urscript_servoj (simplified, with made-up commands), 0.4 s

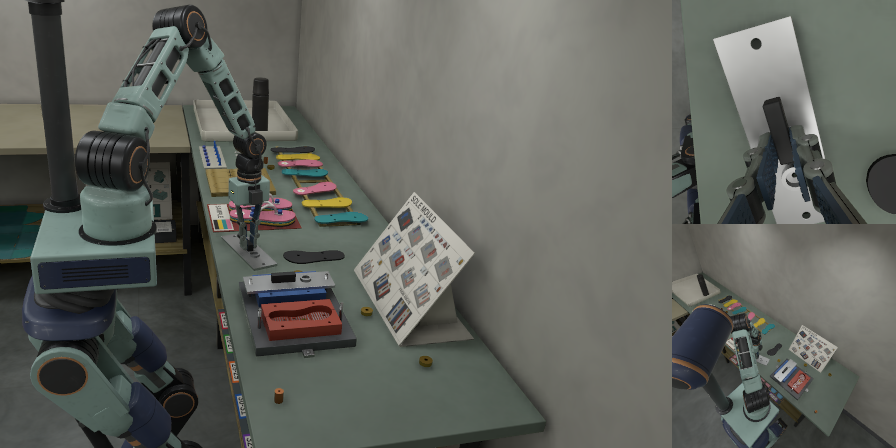R joints -62 48 -19 108 29 28 97, 349 340 768, 1 -1 -100, 96 29 0, 15. Torso joints 351. Base. Camera 96 -1235 1559, 28 87 -41, 96 -27 8
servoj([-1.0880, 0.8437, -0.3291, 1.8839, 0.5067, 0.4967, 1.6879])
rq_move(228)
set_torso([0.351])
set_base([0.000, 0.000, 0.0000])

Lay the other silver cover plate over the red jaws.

servoj([-1.0597, 0.7069, -0.3515, 1.9743, 0.4376, 0.5284, 1.5874])
rq_move(255)
